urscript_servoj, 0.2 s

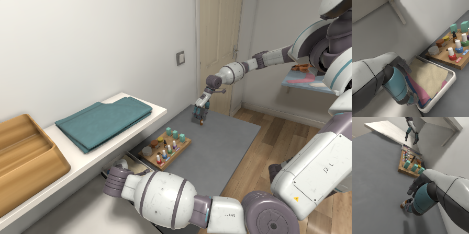R joints 61 63 -58 115 66 -46 -2, 616 -213 82, 3 4 -100, 66 75 5, 28, tips 21 34 154, 30 82 154, 6 82 155. L joints 66 39 -29 64 82 -59 -48, 885 377 95, 15 -14 -98, -71 67 -20, 74, tips 21 -10 153, 30 -105 155, 5 -105 154. Torso joints 484. Base. Camera 474 752 755, 27 -78 -57, -96 -27 -9
servoj([1.0732, 1.0946, -1.0193, 2.0093, 1.1552, -0.7950, -0.0372]) # right
rq_move(194) # right
set_thumb([0.021, 0.034, 0.154]) # right
set_index([0.030, 0.082, 0.154]) # right
set_middle([0.006, 0.082, 0.155]) # right
servoj([1.1465, 0.6876, -0.5094, 1.1182, 1.4319, -1.0294, -0.8382]) # left
rq_move(96) # left
set_thumb([0.021, -0.010, 0.153]) # left
set_index([0.030, -0.105, 0.155]) # left
set_middle([0.005, -0.105, 0.154]) # left
set_torso([0.484])
set_base([0.000, 0.000, 0.0000])

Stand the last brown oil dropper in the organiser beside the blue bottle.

servoj([1.0833, 1.0960, -1.0493, 2.0021, 1.1437, -0.7698, -0.0321]) # right
rq_move(196) # right
set_middle([0.006, 0.082, 0.154]) # right
servoj([1.1497, 0.6898, -0.5085, 1.1234, 1.4313, -1.0311, -0.8341]) # left
rq_move(95) # left
set_torso([0.482])
